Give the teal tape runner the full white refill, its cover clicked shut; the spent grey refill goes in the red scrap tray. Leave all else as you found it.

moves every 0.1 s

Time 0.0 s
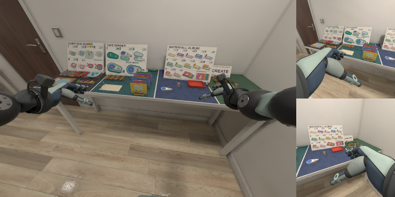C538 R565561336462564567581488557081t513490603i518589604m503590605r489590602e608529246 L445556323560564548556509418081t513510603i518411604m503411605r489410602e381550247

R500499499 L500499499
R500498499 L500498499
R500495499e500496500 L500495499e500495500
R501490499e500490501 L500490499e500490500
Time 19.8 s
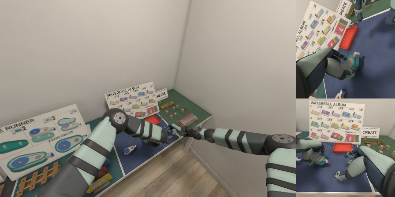C539 R532653346431571488483500598037t513505605i513573605m505537563r492534556e606578283 L504665341490599504518505402022t513485604i514438605m505462553r491464547e471571304

hold
hold
hold
L499500500
L499503500
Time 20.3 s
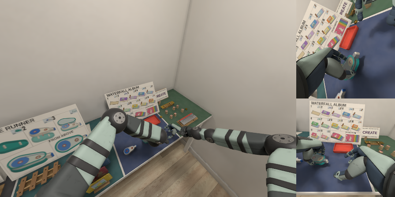C539 R532653346431571488483500598037t513505605i513573605m505537563r492534556e606577283 L504665341490599504518505402022t513485604i514438605m505462553r491464547e471571304

L499507499
L499510499e500512501
L499512499
R499498499 L498511499
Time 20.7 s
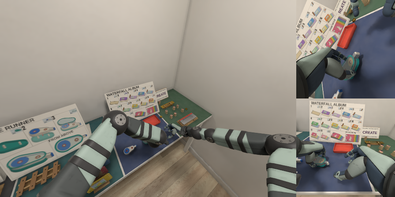C539 R532653346431571488483500598037t513505605i513573605m505537563r492534556e606577283 L504669341490599503518505402022t513485604i514438605m505462553r491464547e471574305

L499508499
L499506499
L499503499
L499502499t502484497i501515497
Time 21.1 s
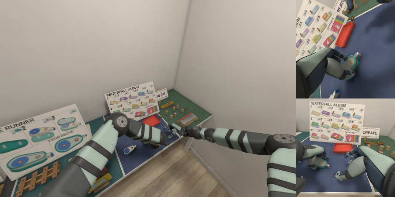C539 R532652346431571488483500598037t513505605i513573605m505537563r492534556e606577283 L504672341490599504518505402022t514485604i514438605m505462553r491464547e471576305

Lt500495499i500505499
Lt500501500i501500500
Li501500500
Lt500501500i501500500
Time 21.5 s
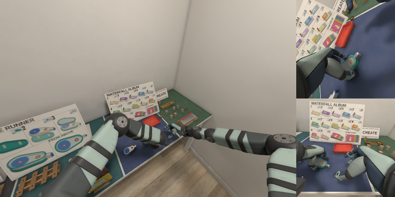C539 R532652346431571488483500598037t513505605i513573605m505537563r492534556e606577283 L504672341490599503518505402025t513486604i514436605m505462553r491464547e471576305

Lt500501500i500499500
Lt500503500i499497500
Lt500507500i499493500m500501503r500501502
Lt500509500i499490500m500500505r500501504
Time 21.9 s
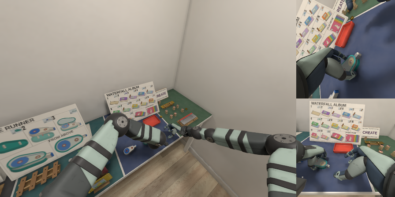C539 R532652346431571488483500598037t513505605i513573605m505537563r492534556e606577283 L504673341490599503518505402029t513490604i513433605m505462553r491464548e471576305

Lt499509500i499490500m500500505r500501504
Lm500500505r500501505
Lm500501504r500501504
Lt500501500m500501504r500501504
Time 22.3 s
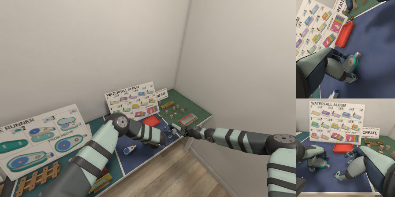C539 R532652346431571488483500598037t513505605i513573605m505537563r492534556e606577283 L504673341490599504518505402042t513498604i513424605m505463559r492466552e471576305

hold
hold
R498500499
R497500499
R493502499
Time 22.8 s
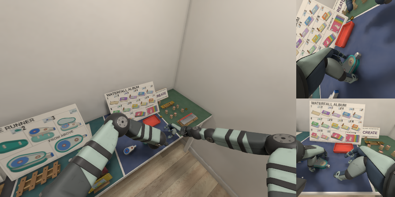C539 R532653346431571488483500598037t513505605i513573605m505537563r492534556e606577283 L504673341490599504518505402042t513498604i512423605m505464562r492466555e471576305

R489504498500499500500 L498499498500500498500
R486505498500498500500 L495500498501499494500
R483506499500498500500 L493500498502499489500
R482508499500498500500 L491500497502499486500
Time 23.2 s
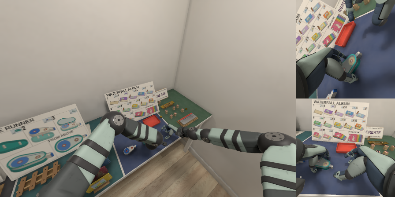C539 R526655345431571486480500598037t513505605i513573605m505537563r492534556e602579286 L502673341499600505519505402042t513498604i512423605m505464562r492466555e466575306

R482507499500498500500 L489499497502499484500
R482507498500498500500 L489499497502498482500
R483507498500498500500 L489500496502498482500
R484506499 L490500496502499483500
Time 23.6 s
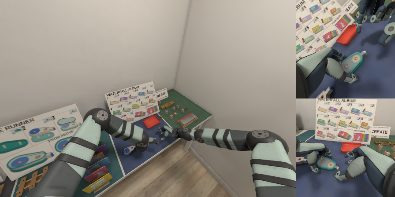C539 R519659345431571484477500597037t513505605i513573605m505537563r492534556e598582290 L499673340524597508523503403042t513498604i512423605m505464562r492466555e451574308

R486505499501499500500 L492500497501499485500
R491504499501499500500 L494500498501499490500
R495502499500499500500 L496499498501499495500
L499499498500500498500
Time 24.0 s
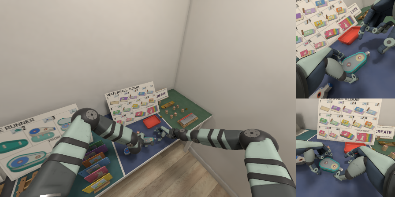C539 R515661345431571483476500597037t513505605i513573605m505537563r492534556e595583292 L497672339539592510525500403042t513498604i512423605m505464562r492466555e442574308

hold
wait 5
L500500499
hold
L500500499
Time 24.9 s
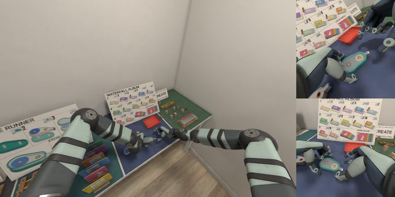C539 R515661345431571483476500597037t513505605i513573605m505537563r492534556e595583292 L498673339539591510525500403042t513498604i512423605m505464562r492466555e442574308

hold
hold
R497500498
R495501498 L500500500
R490503498 L501501500
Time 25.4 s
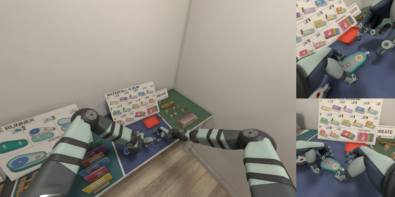C539 R513661345431571483476500597037t513505605i513573605m505537563r492534556e594584292 L498673340539591510525500403042t513498604i512423605m505464562r492466555e442574308

R485505498500501500500 L501501500500501500500
R482507497 L501502501
R480507496 L501502501500501500500
R483508497 L501502500
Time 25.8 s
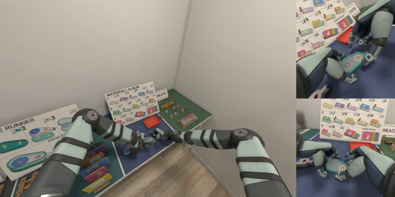C539 R506664344431570483476500597037t513505605i513573605m505537563r492534556e589587295 L498674340539592509523500403043t513499604i512423605m505464562r492466555e443575308

R487508498 L501501500501501500500t500498500i500502500
R493509498 Lt500495500i500505500
R497508499
R499508499 L500502499500500500500t500494500i500505500
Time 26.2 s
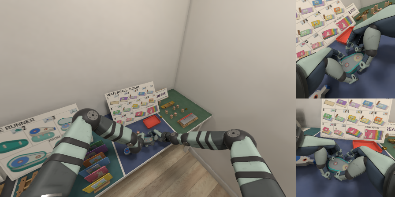C539 R503669344431570483477500597037t513505605i513573605m505537563r492534556e586590296 L499674340539591509522500402040t512499604i513428605m505464562r492466555e443575308

R500507499 Li500505500
R500505499 Lt500494500i500505500
L500501500i500505500
R500501499 Lt500493501i500505500
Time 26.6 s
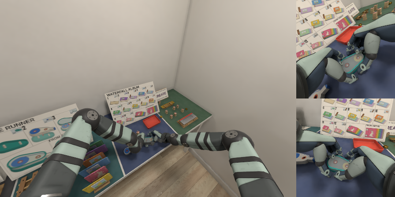C539 R503671343431570483477500597037t513505605i513573605m505537563r492534556e585592296 L499674340540591508522499402037t513497604i513433605m505464562r492466555e443575308

Li500505500
Lt500493501i500505500
Rt500502500i500498500 Lt500494500i500505500
Rt500505500i500494500 Li500505500
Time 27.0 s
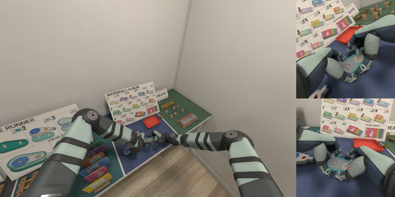C539 R503671343431570483477500597037t513505605i513573605m505537563r492534556e585592296 L499674340540591508522499402033t513496605i513437605m505464562r492466555e443575309

R500499500 Li500501500
Rt500504500i500495500 Lt500490500i501509498
Rt500499500i499495500 Lt502472496i504526491m500500498r500500498
Ri499495500 Lt503455488i507539480m500500497
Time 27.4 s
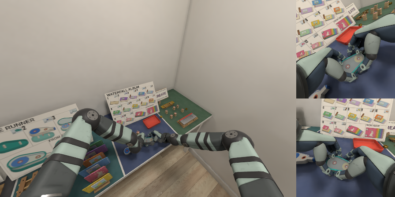C539 R503671343431570483477500597031t513507605i513566605m505537563r492534556e585592296 L499674340539591509522500402030t513495604i514441605m505464561r492466555e443575309

Ri499495500 Lt504451484i507540477r500500497
Ri500495500 Lt504450483i507540477m500500497
Ri500495500 Lm500500497r500500498
Ri500495500 Lr500500498
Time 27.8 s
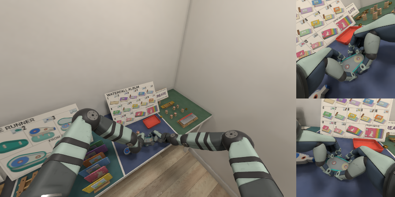C539 R503671343431570483477500597030t513507605i512561605m505537563r492534556e585592296 L499674340540591508522499402029t513494604i513441604m505464558r492466552e443575309

Ri500495500 Lm500500497r500500498
Rt500509500i501492499m500500499r500500499
Rt501524496i503479493m500500497r500500497 Li508541477m500500498r500500498
Rt501526496i503478492 Lm500500498r500499498
Rt502523496i504480493m500500497
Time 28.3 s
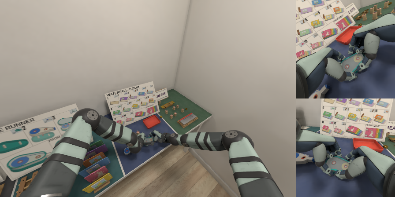C539 R503671344431570483477500597025t512510604i512557605m505537561r492534554e585592296 L499674340540591508522499402029t513493604i513441605m505463555r492466549e443575308

Rt502525495i504477492m500500497r500500498
Rr500500498 Lm500499499r500499498
Rt502527494i503475490m500500497r500500498
Rt502523495i503478492r500500498
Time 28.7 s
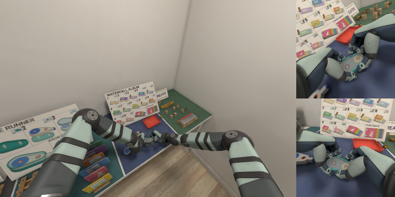C539 R503671343431570483477500597024t512510604i512557605m505537558r492534552e585592296 L499674340540591508522499402029t513493604i513441605m505463553r491465547e443575308

Rm500500497r500500498
Rr500500498
Rm500500498r500501498
R500501499
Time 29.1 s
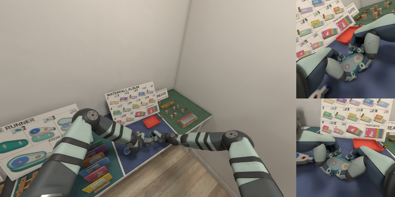C539 R503671343431570483477500597025t512510604i512557605m505537555r492534549e585592296 L499674340540591508522499402029t513493604i513441605m505463553r491465547e443575308

Rm500501498r500501498
hold
hold
R500498499
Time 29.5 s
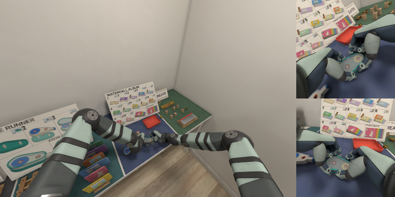C539 R503671343431570483477500597025t512510604i512557605m505538553r492535547e585592296 L499674340540591508522499402029t513493604i513441605m505463553r491465547e443575309

R500497499t502523496r500501499
R500495499
R500494500
R499494499
